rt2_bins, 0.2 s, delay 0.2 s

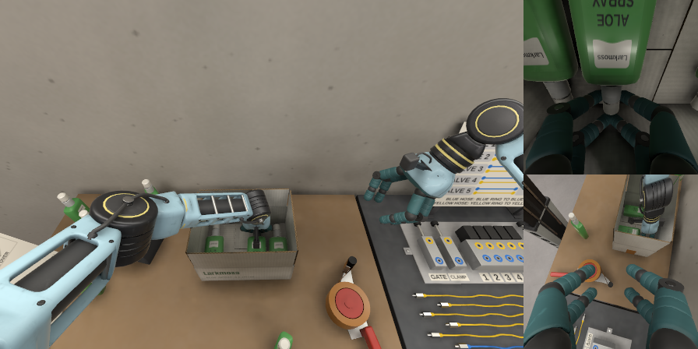R 401 -251 347, -13 49 -86, 97 26 0, 40, tips 19 -28 131, 19 28 131, -19 28 131, -19 -28 131. L 530 16 41, 29 1 -96, -1 100 0, 18, tips 18 18 130, 19 -16 130, -19 -5 130, -19 4 131. Base. Head 0 49. Camera 132 -2 757, 66 0 -75, 0 -100 0

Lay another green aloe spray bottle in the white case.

0 128 128 128 128 128 128 164 128 128 128 128 128 128 128 128 128 128 128 128 128 128 128 128 128 128 193 128 132 128 128 125 128 128 124 128 128 132 128 128 128 128 128 128
